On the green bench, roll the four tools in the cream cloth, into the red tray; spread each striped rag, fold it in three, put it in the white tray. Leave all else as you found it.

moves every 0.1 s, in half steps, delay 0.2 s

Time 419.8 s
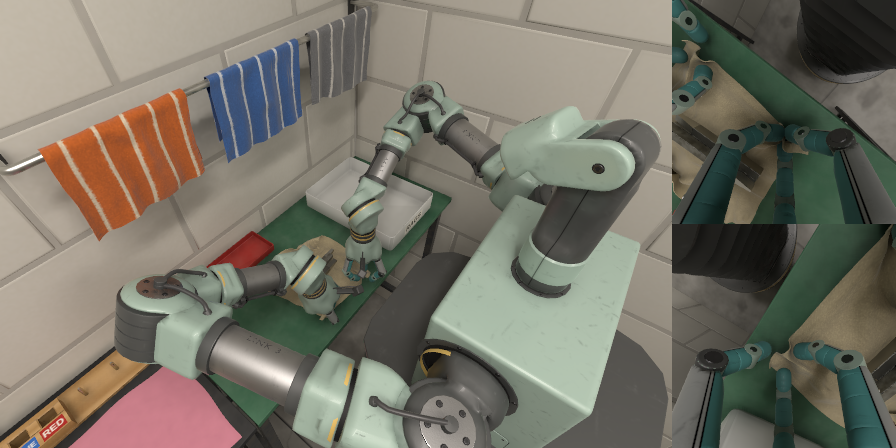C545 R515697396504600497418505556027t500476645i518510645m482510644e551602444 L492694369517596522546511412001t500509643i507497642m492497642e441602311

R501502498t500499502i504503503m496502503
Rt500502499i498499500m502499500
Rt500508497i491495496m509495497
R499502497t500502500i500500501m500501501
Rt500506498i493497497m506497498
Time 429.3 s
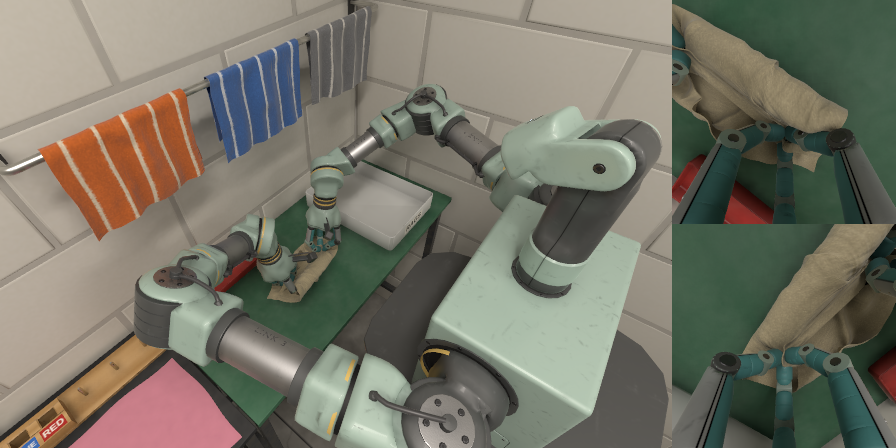C545 R485693417489598486406494535002t500491642i509504643m493504643e553604445 L465694389514597518553508416001t500509643i507497642m492497642e444605317

hold
R504514495i470484473m528483474 L498502499t500478485m529515475
R503514497t500514492i477488483m521488484 L496500498t500485491i479511484m522511484
R501514498t500500501i494498497m504497497 L496500500t500500499i496501497m505501497
R501512498t500489504i508506503m490505503 L495500502t500510504i509494504m492494504
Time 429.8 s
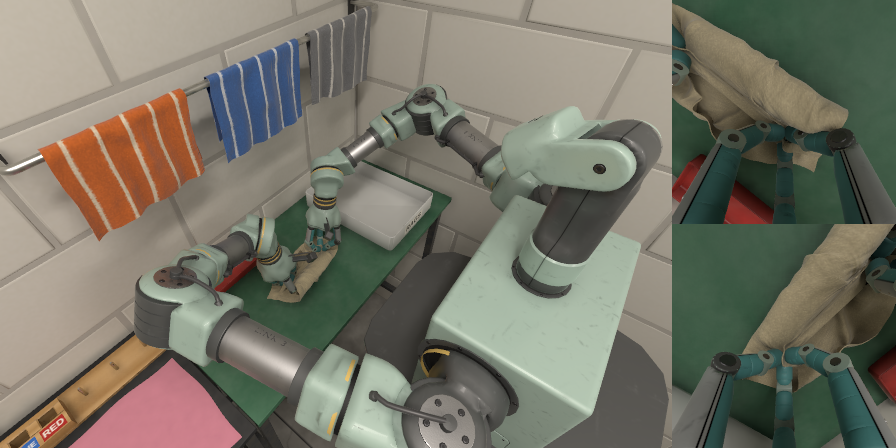C545 R485693417489598486406494535002t500491642i509504643m493504643e552604445 L464694389514597518553508415001t500509643i507497642m492497642e444605317

R500510500t500485505i512508504m486507504 L495500502t500515504i513491504m487491504
Rt500484506m486507504 L495498502t500514504i513491505m487491505
R501504498t500481506i509505502m488507503 Lt500514502i510494502m490494502
R499502497t500485503m495503501 L497494501t500505500i504497500m496498500
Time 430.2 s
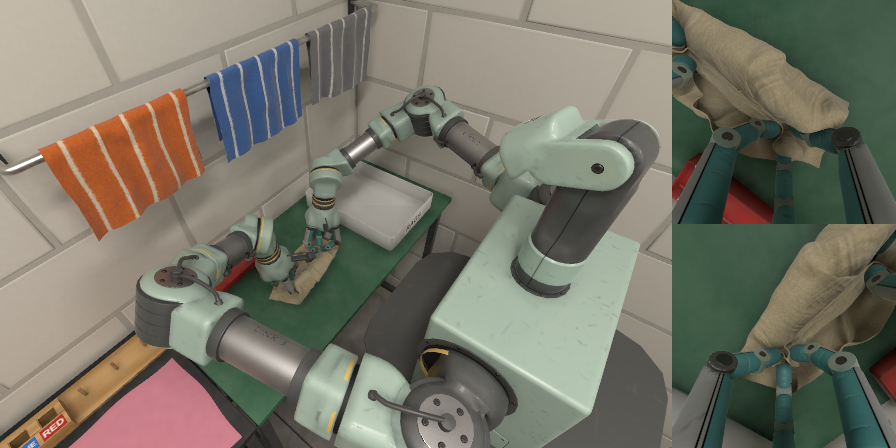C545 R484694418489598486406495535027t500480645i519511647m481511647e552605445 L463695389514598517553508416030t500523647i519489647m480489647e444605317

R498502499t500485502i504502500m497502500 L497494501i503498500m497498500
R497498501 L497496503i502499500
Rt500503499
Rt500505498i498499499m502499499
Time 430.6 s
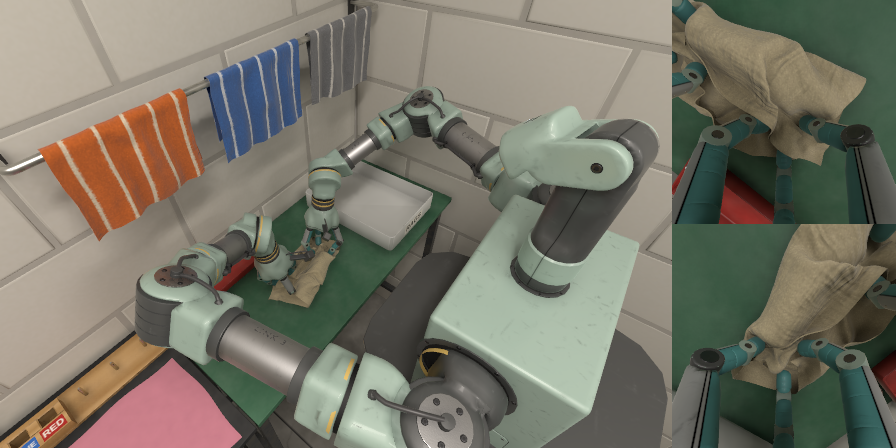C545 R484695418489598486406495535044t500465648i523513647m477513647e552605444 L462694390514598517553508416038t500527647i523487647m477487647e444605317

R501496498t500509497i492496497m507496497
Rt500510496i487493495m512493495
Rt500510497i487492495m513493495
Ri492495497m508495497
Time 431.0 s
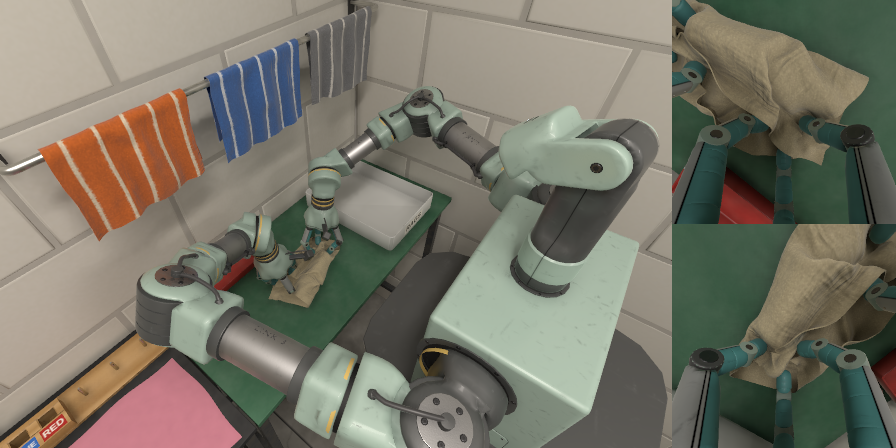C545 R484694418489598486406495535025t500475644i515509644m484509644e552605444 L463694390514598517553508416038t500527647i523487647m477486647e444605317

Rt500502500i498499500m502499500
Rt500500501i502501502m498501502
Rt500498502i504502503m496502503
R500492500t500498502m496502503 L499492497
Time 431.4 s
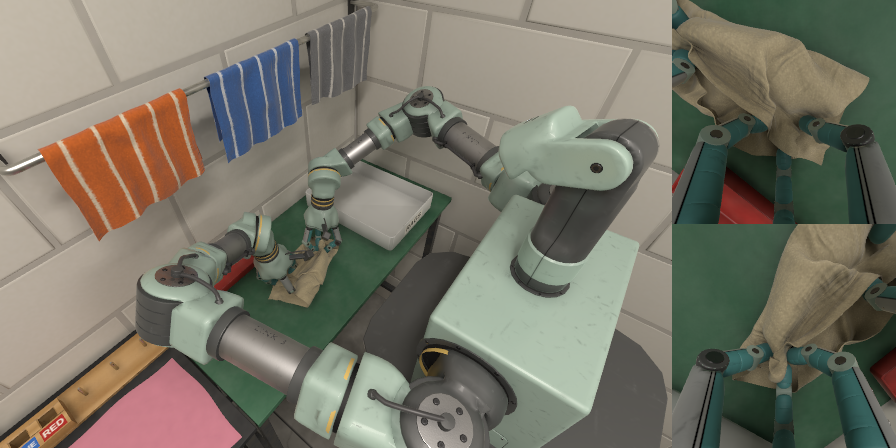C545 R484694418489598486406495535015t500479644i511506643m489507643e551605444 L462694390514598517553508416038t500527647i523487647m477486647e444605317

R499484502i503502502 L498484499
R497474503 L494472500
R496466505 L493466501t500502500i502499500m498499500
R498462506503510499500t500498501i503502501m497502501 L492464499497490501500t500509500i508495500m492496500
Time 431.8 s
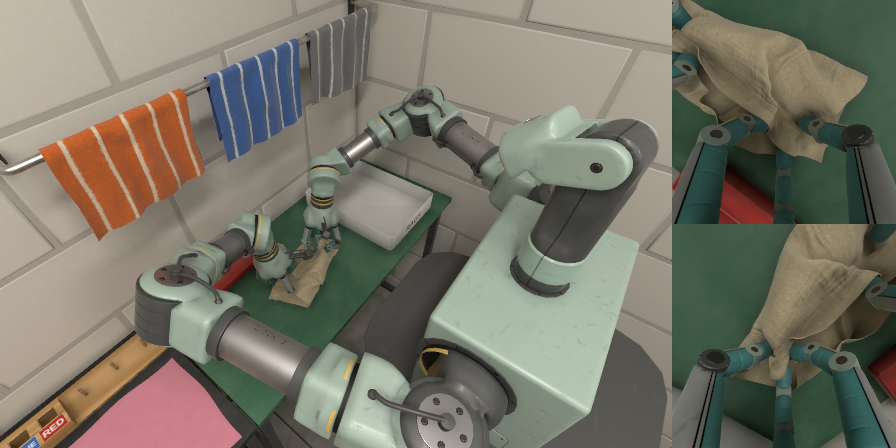C545 R484693419489598486406495535022t500477646i515508645m485508645e552604444 L462692390514598517553508416038t500527647i523487647m477486647e444604317

R499460508504522495500t500493500i510506501m490506501 L491468496493480501500
R503462508508532492500t500489500i515509501m485509501 L490472493490468502500
R504464510508536490500t500490500i514508500m486508500 L489476491490464504500
R506466511508538490500i509505500m491505500 L488478488490462504500
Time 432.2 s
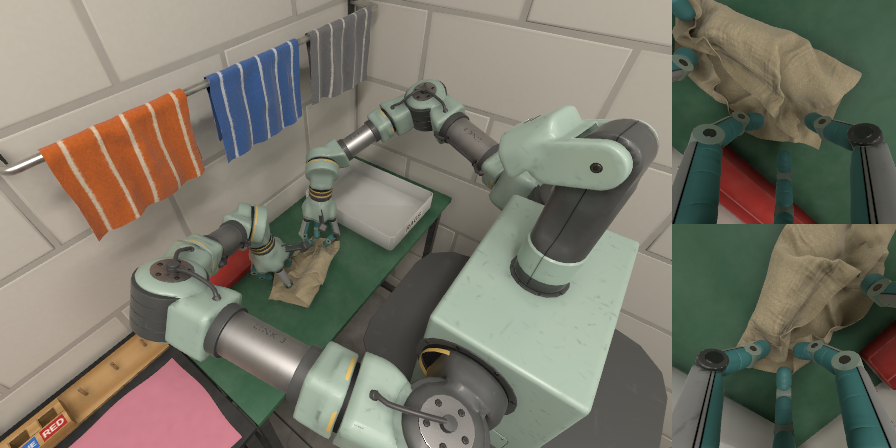C545 R483686421490599489410496544038t500471646i522513647m478513646e552600444 L460687390511598516561506421054t500536647i530482647m470483647e445600317

R508468512507540490500 L487478486488462503500
R508472512507540490500 L485482485488460503500
R509476510507540490500t500499500 L485482485487460505500e512478514
R507480509508540490500 L485484485487460505500e513480516
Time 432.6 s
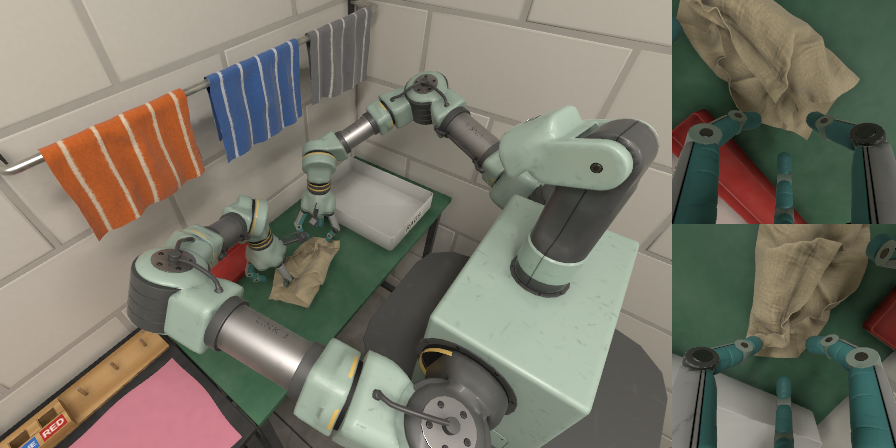C545 R484681423494600495423499563055t500465647i531518646m469518646e551595442 L457684388506599511577502437056t500536647i531482647m469482647e446596318

R505484509508540490500e480482485 L487486484487462505500e515480517
R503488508505542493500 L488488486488462503500e511488515
R502492505503542497500 L490492487488462503500
R505496504501542498500 L492492492490460502500
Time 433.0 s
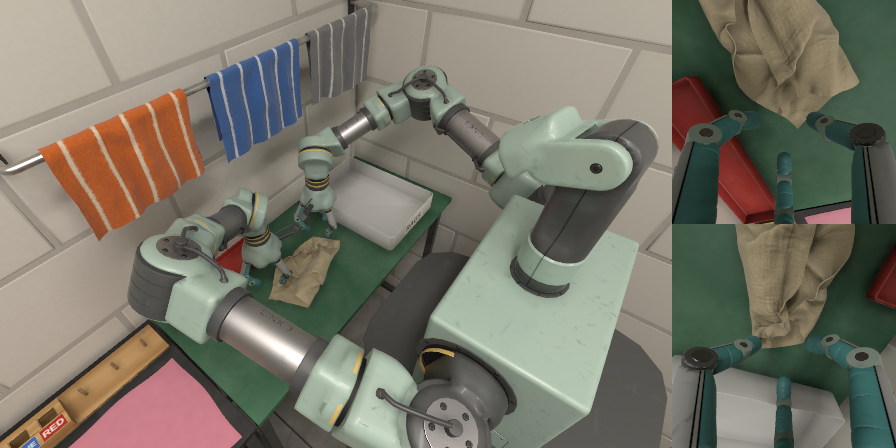C545 R485679425499600500440500580056t500464646i531518646m469518646e549591440 L454682386501600504590500456056t500536647i531482647m469482647e448592320

R505496504500540500500 L494494493495460502500
R505494504500540500500 L496494494497458501500
R503494503500542500500 L494496493500458500500
R503494503500542500500 L494496493500458500500
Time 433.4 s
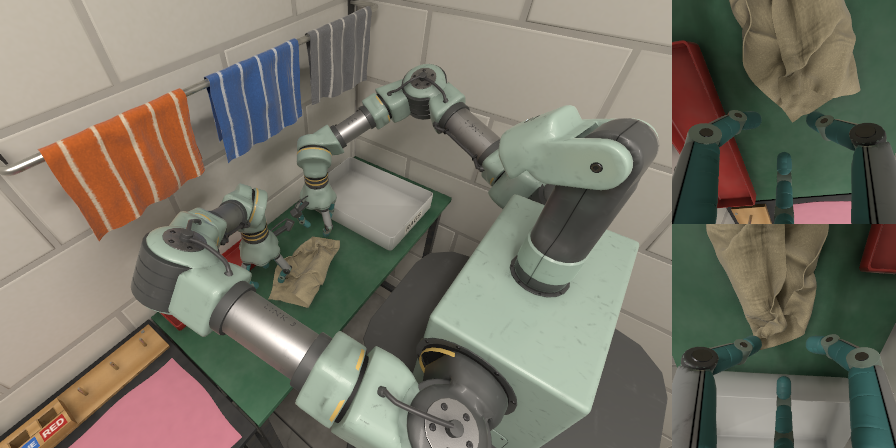C545 R485678426500600500462500592056t500464646i531518646m469518646e549591441 L453681385500600500598500479056t500536647i531482647m469482647e448591321

R503496503500542500500 L493496495502460501500
R503496503502542501500 L495496496500460500500
R503496503502542501500 L497496497500460500500
R503496503499542502500 L498496495500458500500
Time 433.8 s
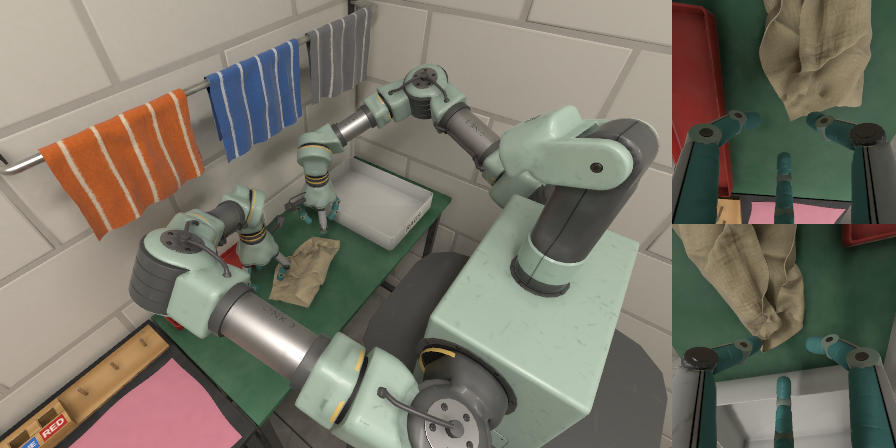C545 R486678427500600500486500599056t500464646i531518646m469518646e550591441 L452681384500600500600500504056t500536647i531482647m469482647e448591320

R504496502499540502500 L498496495500458500500
R504496502500542500500 L496496494500458500500
R502496501500542500500 L497494497500460500500
R501496503500542500500 L497496497500460500500
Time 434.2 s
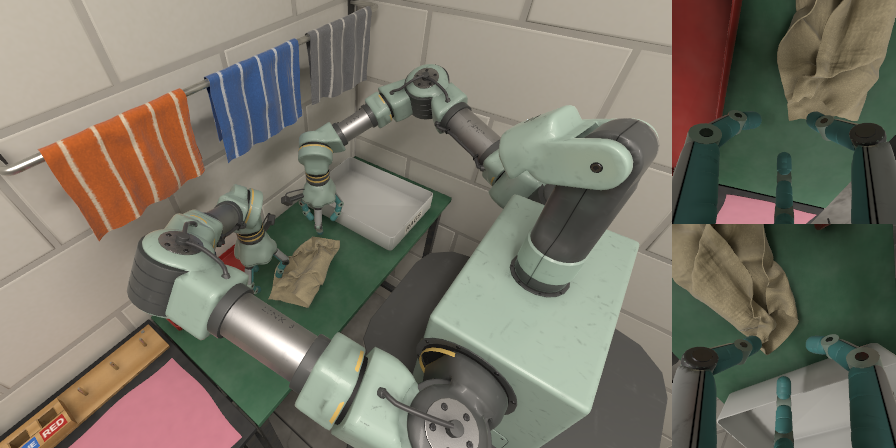C545 R486678428500600500511500599056t500464646i531518646m469518646e551592442 L451681384500600500596500528056t500536647i531482647m469482647e448591320

R502498501500542500500 L497496497500460500500
R504498502500542500500 L497496497500458500500
R502498501500542500500 L498496495500458500500
R502496501500540500500 L500496496502458501500
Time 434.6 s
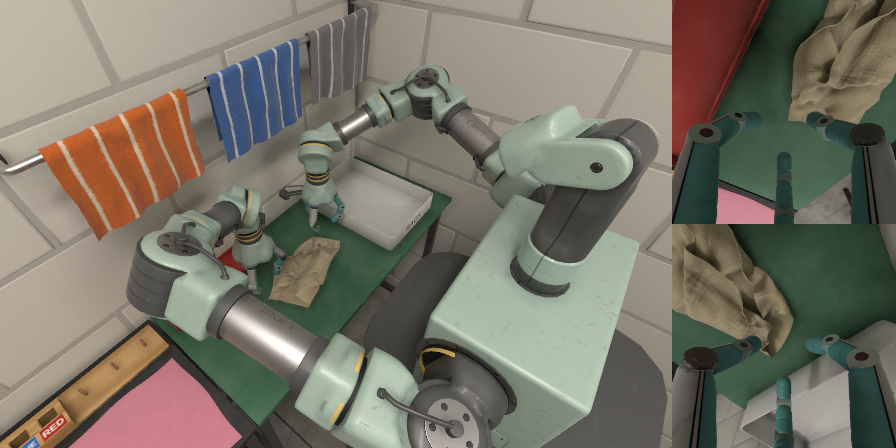C545 R486678429500600500536500593056t500464646i531518646m469518646e551592442 L450680383500600500586500551056t500536647i531482647m469482647e448591319

R500496500500540500500 L500498496502460501500
R500496500502540501500 L499498497500460500500
R500496500502542501500 L499498497500460500500
R500498500502542501500 L499496497500458500500
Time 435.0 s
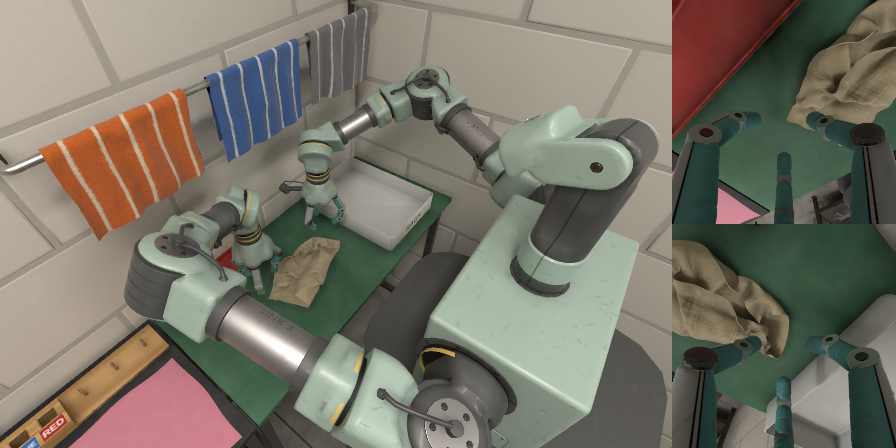C545 R486678429500600500557500582056t500464646i531518646m469518646e551593442 L450680383500600500571500570056t500536647i531482647m469482647e447591319

R500498500500542500500 L501496498499458502500
R501498498499542502500 L501496498500458500500
R499496497499542502500 L503498499500460500500
R499498497500542500500 L503498499500460500500
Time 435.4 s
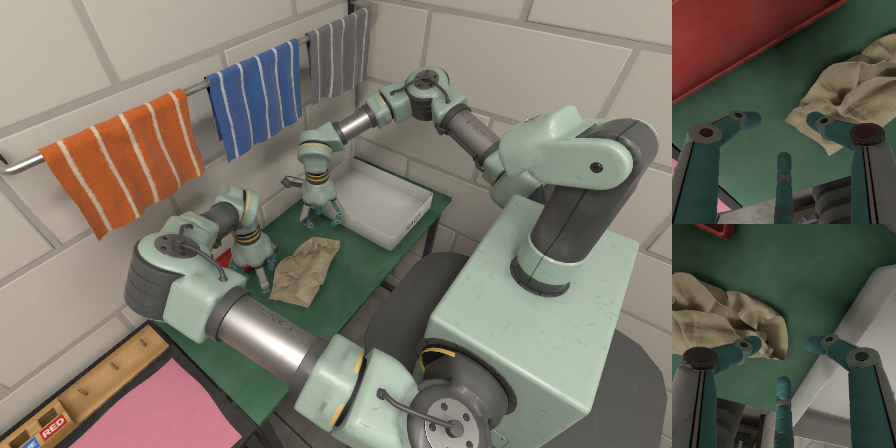C545 R486678429500600501578500563056t500464646i531518646m469518646e551593442 L449680383500600500549500587056t500536647i531482647m469482647e447591319

R499498497500540500500 L503498499500460500500
R497500497500540500500 L503498499500458500500
R497500497500542500500 L503500499500458500500
R497500497500542500500 L503500499500458500500
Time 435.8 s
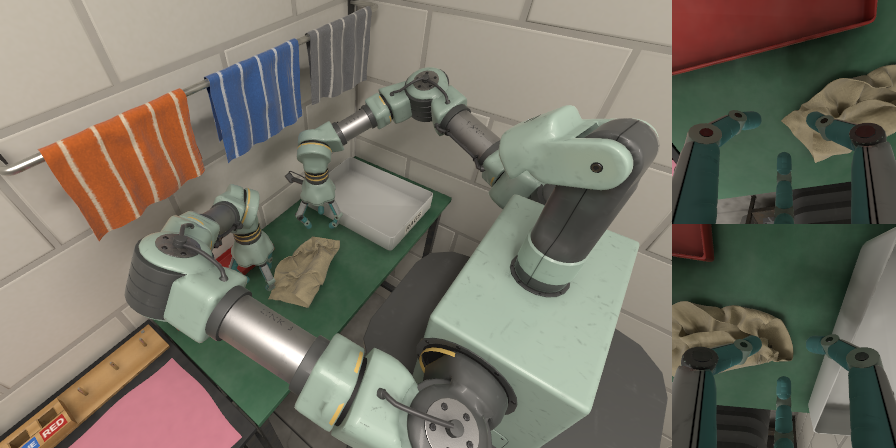C545 R485678429500600500590500545056t500464646i531518646m469518646e551594442 L450680383500600500529500596056t500536647i531482647m469482647e447591319

R497498497500542500500e492500494 L503500499500460500500
R497498497500542500500 L504498500500460500500
R497498497500542500500 L504500502500460500500
R498500495500542500500 L504500502500458500500
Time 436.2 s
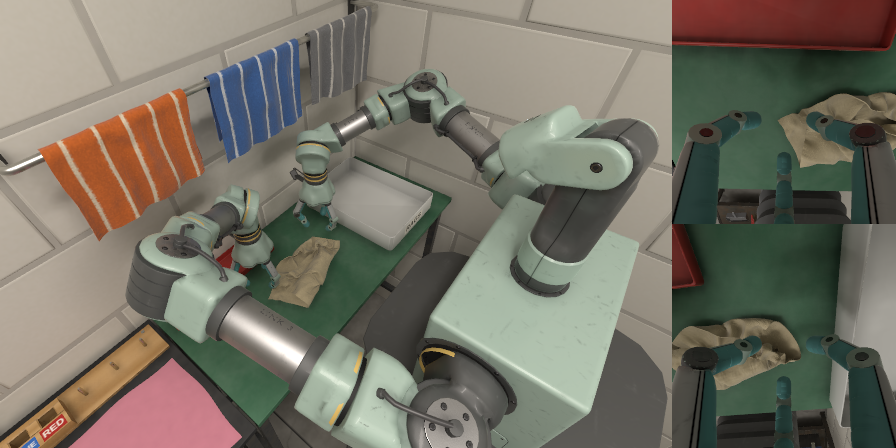C545 R484678429500600500598500521056t500464646i531518646m469518646e550594442 L450681384500600500505500600056t500536647i531482647m469482647e447592319

R496502494502542501500 L504500502500458500500e504504510
R496502494502542501500 L506500502500460500500
R496502494500540500500 L506500502501460503500
R496500494500540500500 L506502502499460502500
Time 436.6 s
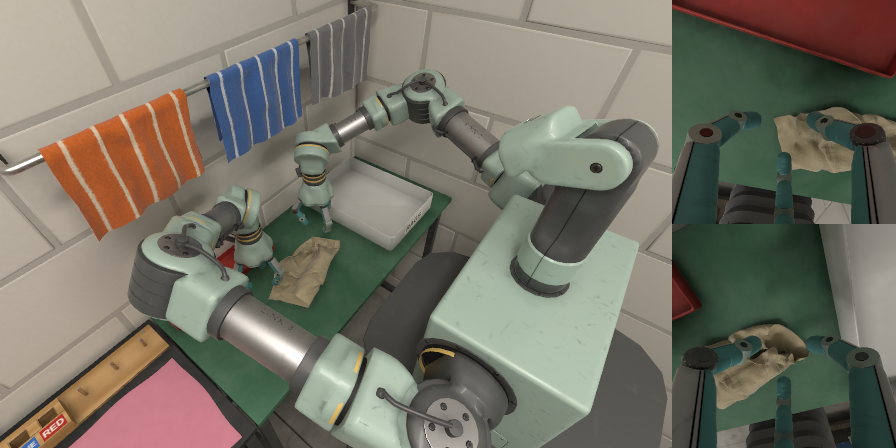C545 R483679429500600501600500495056t500464646i531518646m469518646e549595441 L450681384501600500480500598056t500536647i531482647m469482647e448592320

R494500493500540500500 L506502502500458500500
R494500493499542502500 L506502502500458500500
R494500493499542502500 L506502502500458500500
R494500493500540500500 L506502502500462500500
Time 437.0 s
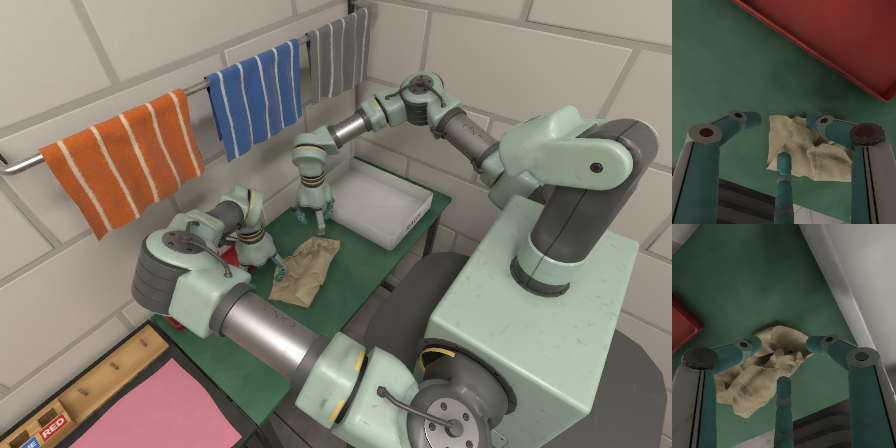C545 R482679428500600500596500471056t500464646i531518646m469518646e548596441 L451682385500600500457500590056t500536647i531482647m469482647e448592321

R493502495500536500500 L506502502500464500500
R496502494500530500500 L504500502500470500500
R498500495502524501500 L504500502500478500500
R500498496 L503498499500486500500
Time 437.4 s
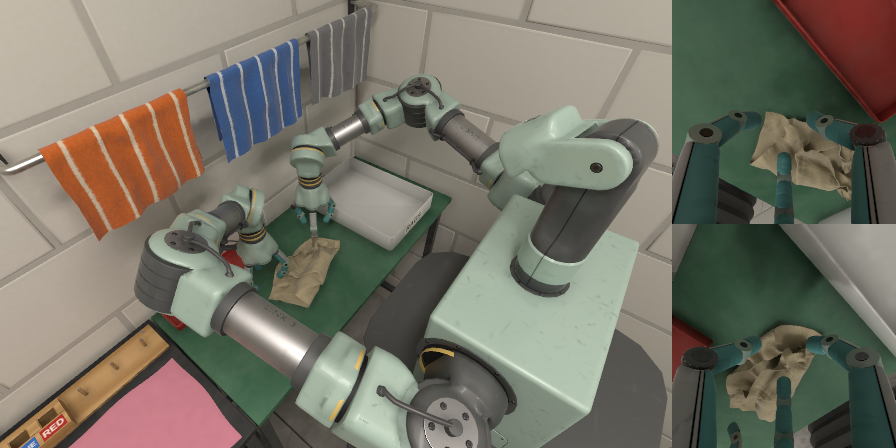C545 R481680427500600500587500451056t500464646i531518646m469518646e547597440 L452682386500600500438500578056t500536647i531482647m469482647e449593322

hold
R501498498500502500500
hold
L503498499
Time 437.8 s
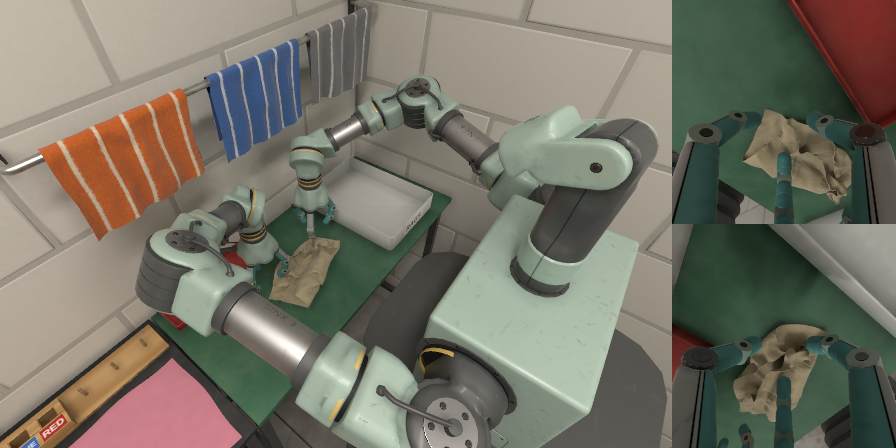C545 R481680427500600501584501445056t500464646i531518646m469518646e546597440 L452683386500600500433500574056t500536647i531482647m469482647e449593322

hold
R502498496 L502500501502496501500
R500500496500502500500 L500502500502492501500
R499504493500504500500 L499504502500484500500
R497506492500506500500 L498508504500480500500
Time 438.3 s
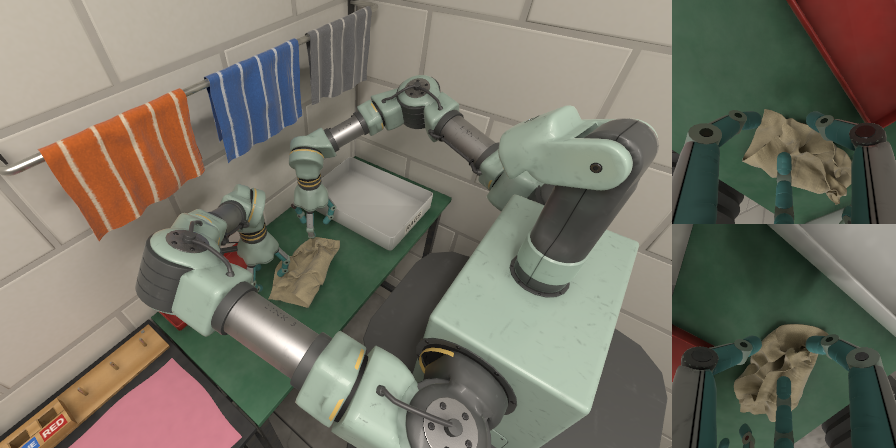C545 R481680427500600501584500445056t500464646i531518646m469518646e546597440 L452683386500600500432500574056t500536647i531482647m469482647e449593322

R495508491500506500500 L499510508500474500500
R495510491500508500500 L499512508500470500500
R495510491499508502500 L499510508500468500500
R495510491499508502500 L499510508500470500500
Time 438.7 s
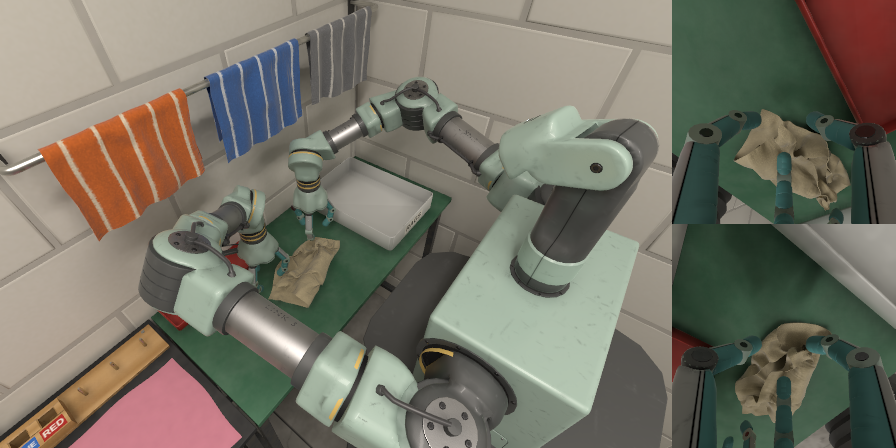C545 R480682426500600500582500442056t500464646i531518646m469518646e545598440 L451685388500600500424500565056t500536647i531482647m469482647e449595324

R496506494500506500500 L500508506502476501500
R498504495498504499500 L500506504502482501500
R500502496 L499504502502488501500
R502500496500502500500
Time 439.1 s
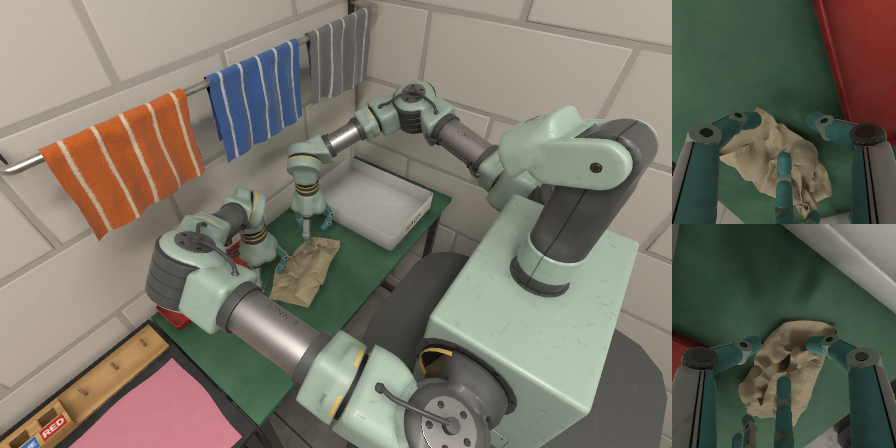C545 R479684425500600500579500439056t500464646i531518646m469518646e544600439 L451687389500600500414500551056t500536647i531482647m469482647e449597325

hold
hold
L503496497
Rt500502500i498499500m502499500
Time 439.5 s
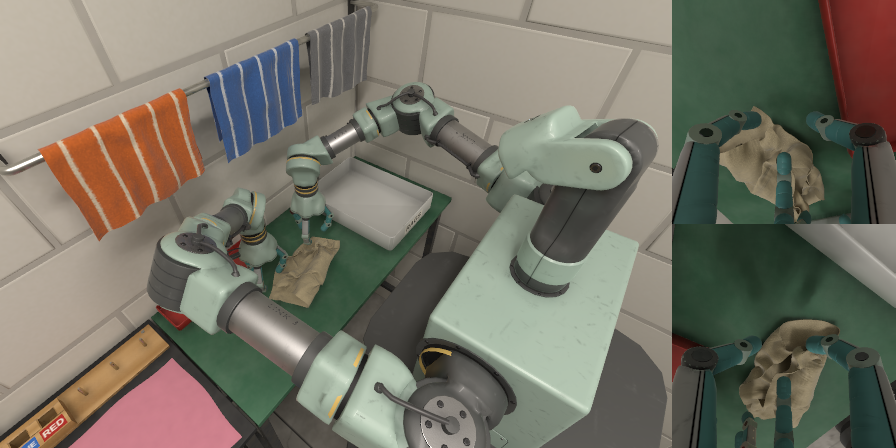C545 R479684425500600500578500438056t500464646i531518646m469518646e544600439 L451687390500600501412500547056t500536647i531482647m469482647e449597325

R504496495t500505500i496498500m504498500
R509498493
R512498492t500505500i496498500m504498500
R515498491t500502500
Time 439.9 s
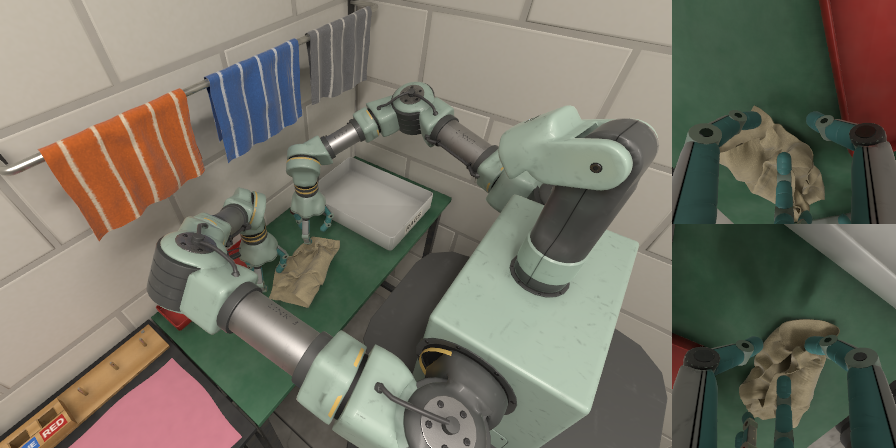C545 R479684424500600500579500438049t500468646i528516646m472516646e544600439 L451687390500600501412500548056t500536647i531482647m469482647e449597325

R515496491t500509497i489493496m511494496
R515496491t500501500i499499500m501499500
R515498491t500507498i492495497m508495497
R515498491t500497502i504502502m496502502
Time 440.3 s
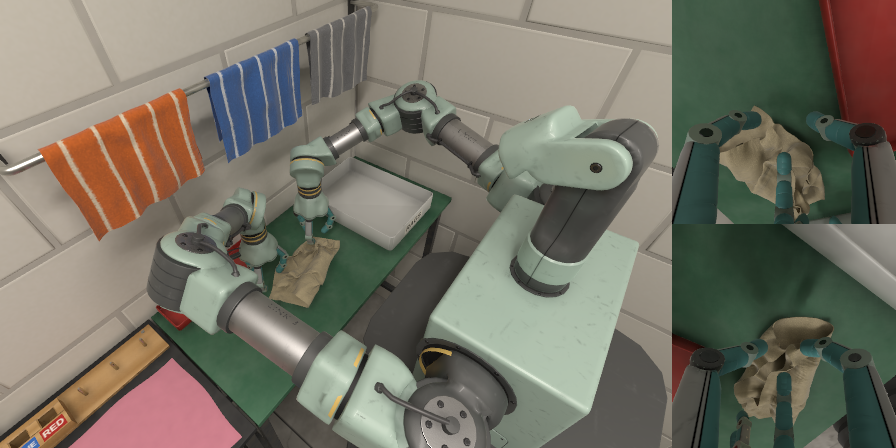C545 R481684423500600500578500438034t500474645i521512645m479512644e545600440 L451687390500600501412500548056t500536647i531482647m469482647e449597325

R515498491
R515498491i505503502
R515498491
R515498491t500499500
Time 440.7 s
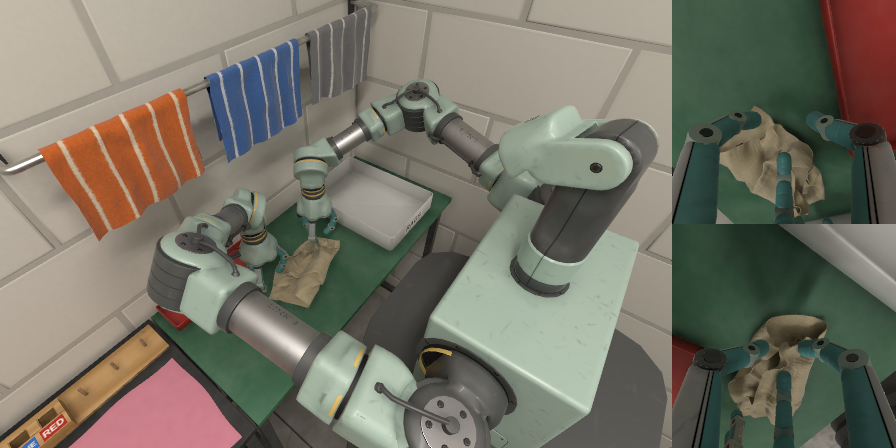C545 R483684422500600500578500438040t500472647i524514646m476514646e547599441 L451687390500600501412500548056t500536647i531482647m469482647e449597325

R515498491
R513498490
R512500492
R510502491
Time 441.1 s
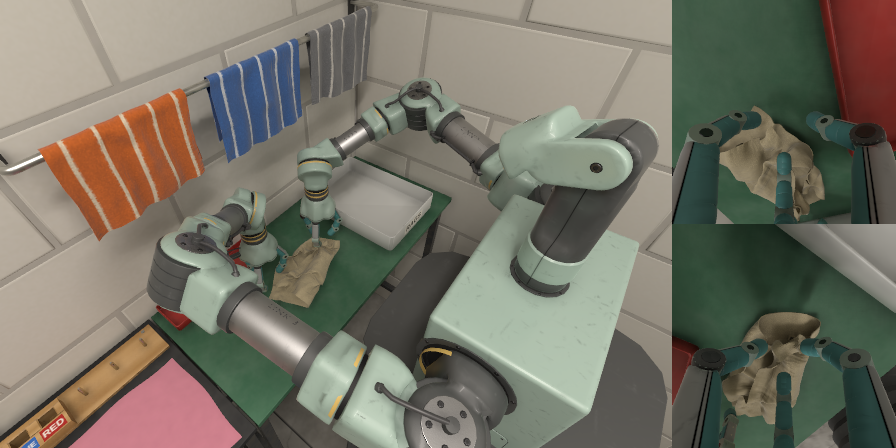C545 R486684421500600500578500438042t500471647i525514647m475514646e548599442 L451687390500600501412500548056t500536647i531482647m469482647e449597325

R509504493
R507508494
R504510495
R503512497
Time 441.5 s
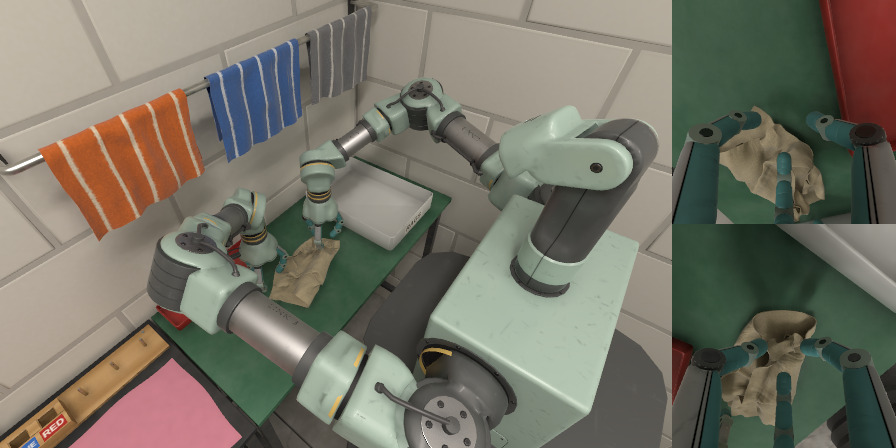C545 R487685420500600500578500438042t500471647i525514647m475514646e549599442 L451687390500600501412500548056t500536647i531482647m469482647e449597325

R503512497
R503512497
R503512497
R503510497
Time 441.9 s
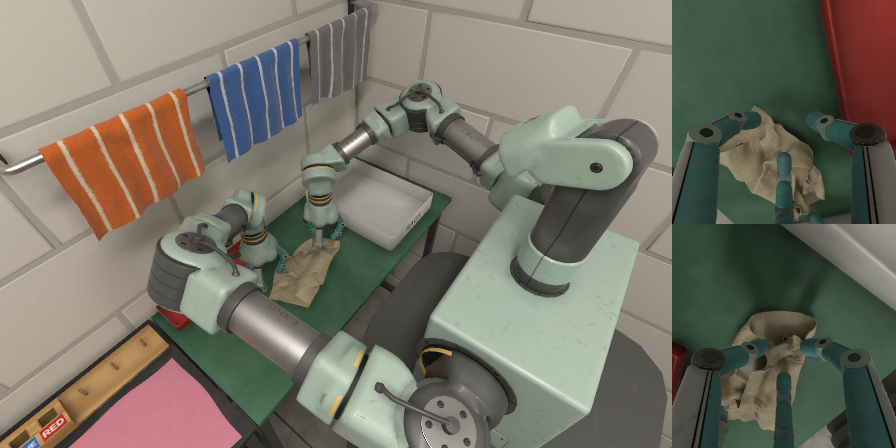C545 R487688420500600500578500438042t500471647i525514647m475514646e549601442 L451687390500600501412500548056t500536647i531482647m469482647e449597325

R502510496
R502510496
R501508498
hold
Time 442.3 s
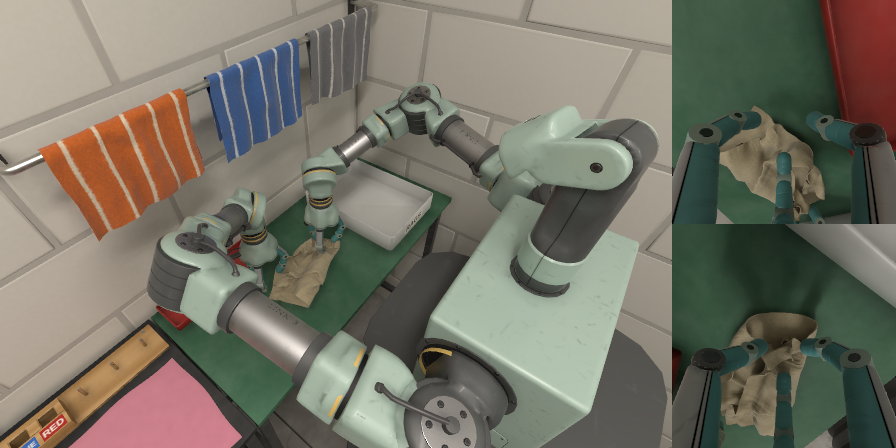C545 R487690419500600500578500438042t500471647i525514647m475514646e548603442 L451687390500600501412500548056t500536647i531482647m469482647e449597325

hold
L501498498
Rm499501501
hold
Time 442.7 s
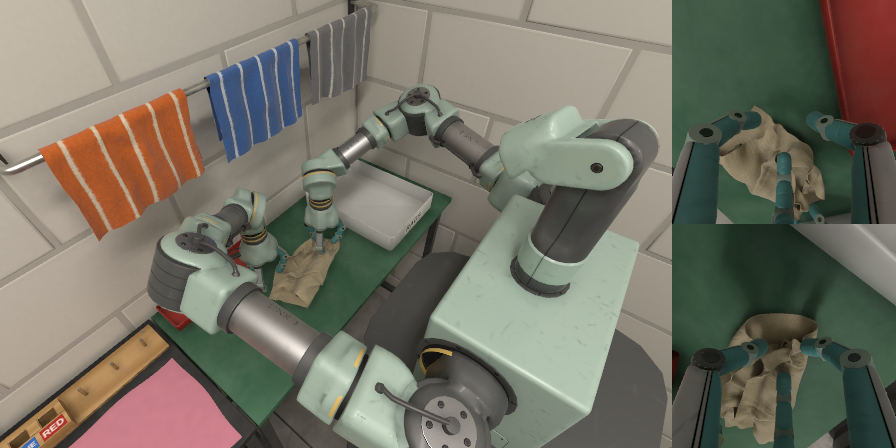C545 R487691420500600500579500438042t500471647i525514647m475514646e548603442 L451687390500600501412500548056t500536647i531482647m469482647e449597325

Rt500502500i498499500m501500501
Rt500505498i494497498m505497498
Rt500510497i488493496m511493496
Rt500512496i486492494m513492494
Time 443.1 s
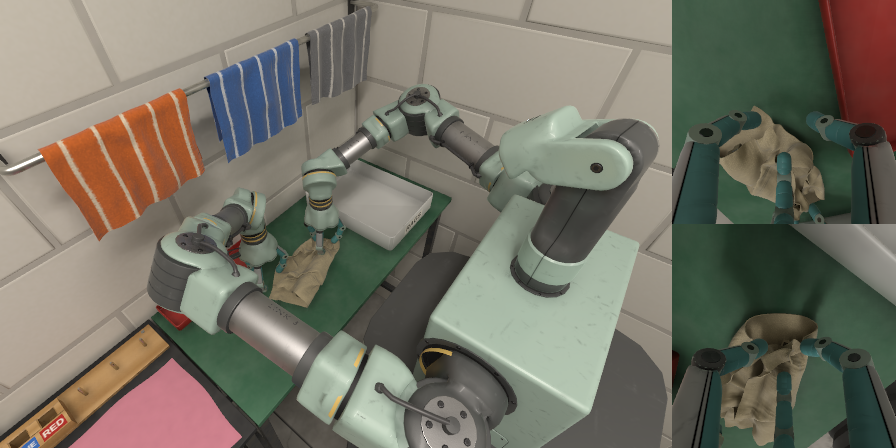C545 R487691420500600500578500438038t500473646i523514646m477514646e548603442 L451687390500600501412500548056t500536647i531482647m469482647e449597325

Ri489493495m511494496
R502496496t500507498i492495497m508495497
Rt500503500i497498500m503498500
Rt500501501i500500502m500500502
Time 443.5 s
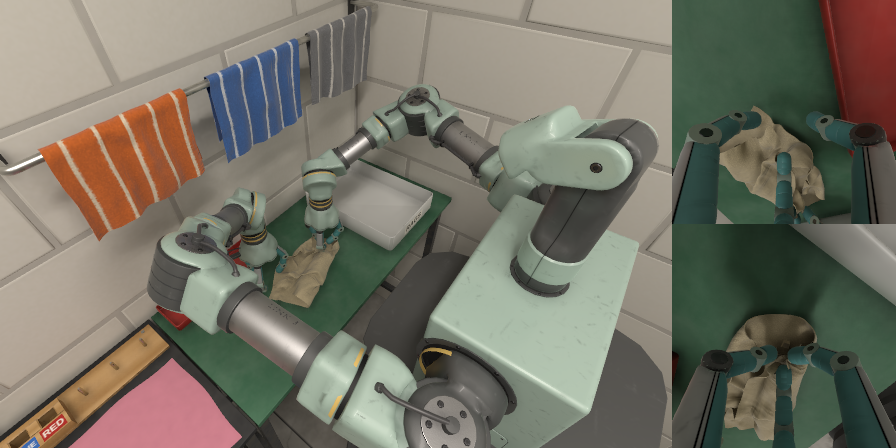C545 R487691420500600500578500438010t500485643i510506641m490506641e548603442 L451687390500600501412500548056t500536647i531482647m469482647e449597325

Rt500499502i503502503m497502503
R503498497
Rt500499501i503502502m497502502
Rt500502500i499500500m501500500
hold
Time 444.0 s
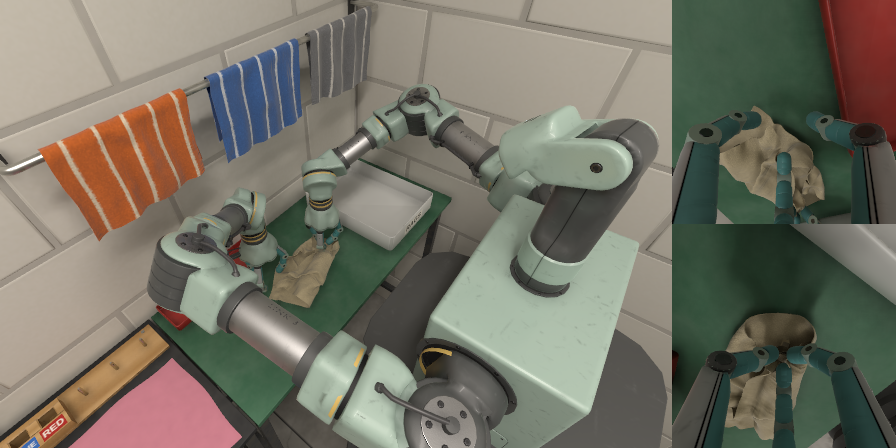C545 R488691419500600500578500438012t500485644i512507644m488507644e548603442 L451687390500600501412500548056t500536647i531482647m469482647e449597325

Rt500505498i493496497m507496497
Rt500510495i487493493m513492493
Rt500515492i482489488m519489488
Rt500513493i483491488m517491488
